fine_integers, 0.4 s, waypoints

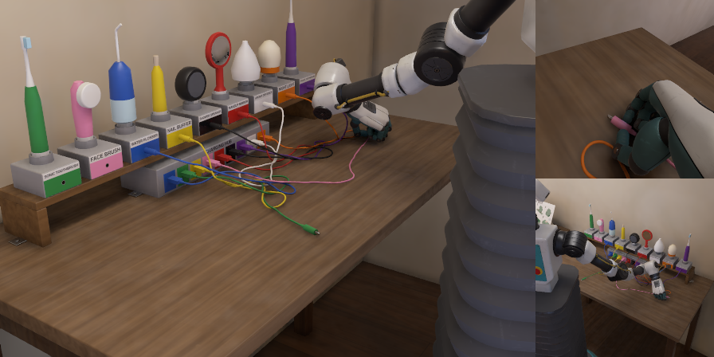R 284 -647 -4, 4 -43 -90, -100 -9 0, 3, tips 18 33 106, 19 58 108, 6 43 74, -10 40 66, -22 39 60. Base. Camera 278 964 533, 16 -91 -38, -99 -16 -1
28432,-64702,-369,20687,-18913,4698,251,1794,3330,10631,1869,5816,10803,616,4345,7445,-974,4035,6647,-2154,3880,6004,0,0,0

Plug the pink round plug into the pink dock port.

28444,-64690,-475,20691,-18919,4675,0,1836,3897,10377,1931,5185,10457,616,4345,7195,-974,4035,6347,-2054,3939,5655,-2,-3,-1
